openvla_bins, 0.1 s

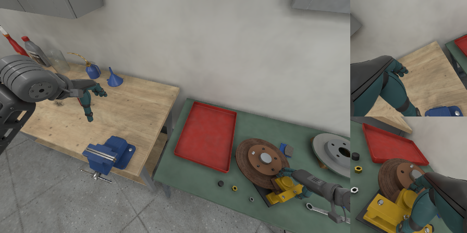R 492 299 615, 0 61 79, -36 -74 57, 75, tips 15 4 125, 24 93 126, 6 94 125, -10 41 58. L -280 -40 511, 0 61 79, -7 79 -61, 96, tips 15 12 123, 21 -106 124, 4 -106 125, -13 -107 122. Base. Camera 778, 0 -61 -79

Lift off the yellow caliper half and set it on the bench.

128 124 121 128 129 129 159 128 128 128 128 128 128 128 128 128 128 128 128 128 128 128 128 128 128 255 128 128 128 128 128 128 128 128 128 128 128 128 128 128 128
